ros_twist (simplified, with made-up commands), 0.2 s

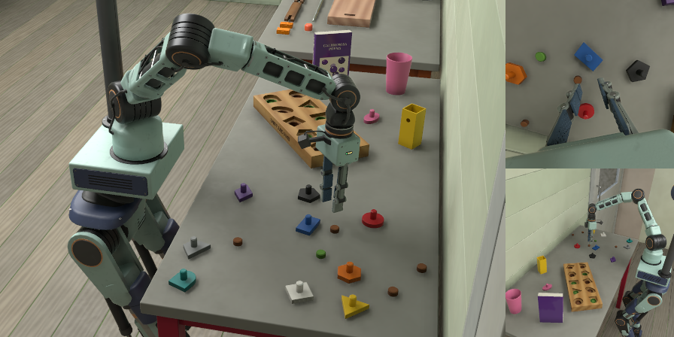R 546 -74 982, -2 1 -100, -64 77 2, 38. Base. Camera 677 -1547 1949, -19 84 -52, 98 22 1

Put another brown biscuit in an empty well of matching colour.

twist: {linear: {x: 0.047, y: -0.100, z: -0.035}, angular: {x: -0.02, y: -0.06, z: -0.09}}
gripper: {position: 0.038}
cmd_vel: {linear: {x: 0.000, y: 0.000}, angular: {z: 0.00}}
